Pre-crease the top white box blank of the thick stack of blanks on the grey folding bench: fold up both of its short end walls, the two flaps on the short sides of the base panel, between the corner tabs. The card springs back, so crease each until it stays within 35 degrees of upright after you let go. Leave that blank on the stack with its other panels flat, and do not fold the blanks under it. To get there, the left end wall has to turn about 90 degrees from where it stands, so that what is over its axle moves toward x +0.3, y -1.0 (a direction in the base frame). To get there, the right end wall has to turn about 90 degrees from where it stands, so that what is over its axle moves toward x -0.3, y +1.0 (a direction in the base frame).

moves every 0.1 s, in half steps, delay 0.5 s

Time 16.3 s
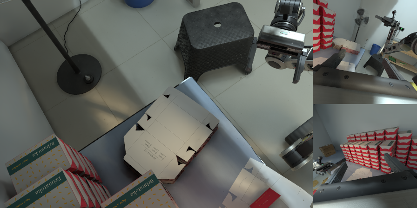C566 R563661339466507406406496533110e599727396 L622704262430507571570486570110e729718208

hold
R500504500 L500504500
R500514500e500514500 L500514500e500514500
R500526500e498526501 L500526500e499528498
R500538500e498538501 L500538500e500538500
R500546500e503546497 L500546500e501544502
R500554500e508552494 L500554500e502548506
R500548500e506548498 L500548500e502544504
R500542500e500540500 L500542500e500540500
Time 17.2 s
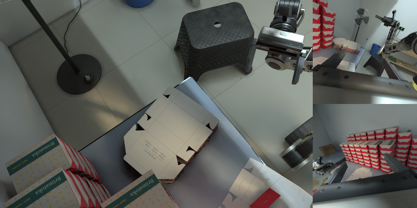C566 R563664339466507406406496533110e599731396 L622707262430507571570486570110e729721208

R500540500e498540501 L500540500e499540498
R500540500e498540501 L500540500e499542498
R500540500e498540501 L500538500e499542498
R500542500e500542500 L500542500e500542500
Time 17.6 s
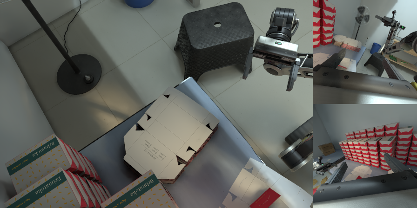C566 R563675339466507406406496533110e600741395 L622718262430507571570486570110e729731209

R500540500e500540500 L500542500e500540500
R500538500e500538500 L500540500e500540500
R500536500e499538503 L500536500e499538498
R500540500e499540503 L500538500e500540500
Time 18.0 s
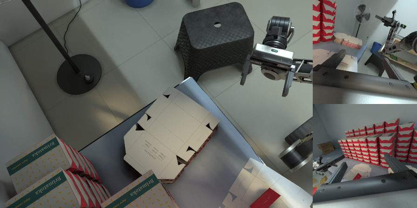C566 R563684339466507406406496533110e600750395 L622726262430507571570486570110e729740209

R500538500e497538503 L500536500e499538498
R500526500e492528506 L500528500e498534494
R500512500e493514505 L500514500e498518496
hold
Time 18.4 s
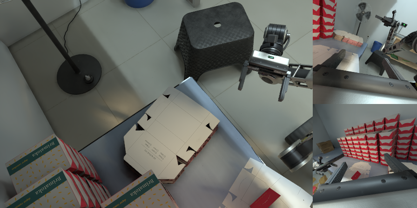C566 R563693339466507406406496533110e600759395 L622735262430507571570486570110e729748209

hold
hold
hold
hold
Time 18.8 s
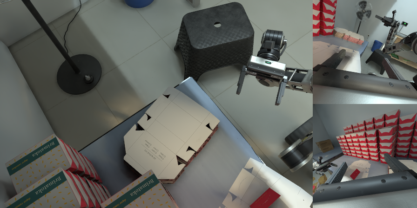C566 R563699339466507406406496533110e598765396 L622741262430507571570486570110e729755208

R499500498 L500500500
R495502493501498497500
R488502488502498495500
R480504482503496492500
R472506475505496491500e480484500
R465510469506496489500e476480499
